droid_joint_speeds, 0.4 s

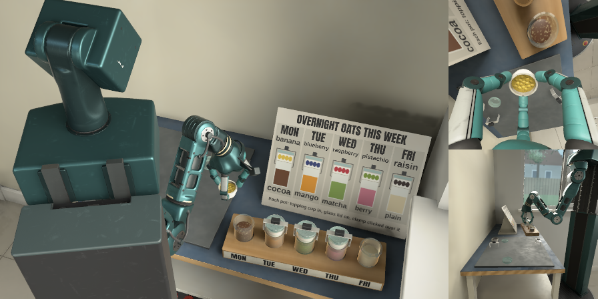R joints 33 14 126 -26 -107 -153, 358 -238 946, 0 0 -100, -26 97 0, 47, tips 0 -32 152, 28 16 152, -28 16 152. Torso joints 685. Base. Camera -587 -162 2012, 71 -5 -70, -9 -100 -2

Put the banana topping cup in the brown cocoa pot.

[0.54, -0.25, 0.25, 0.23, 0.11, -0.23, 0.78, 0.000, 0.000, 0.000, 0.000, -0.003, 0.000, 0.000, 0.000, 0.000, 0.000, 0.000, 0.000, 0.000]
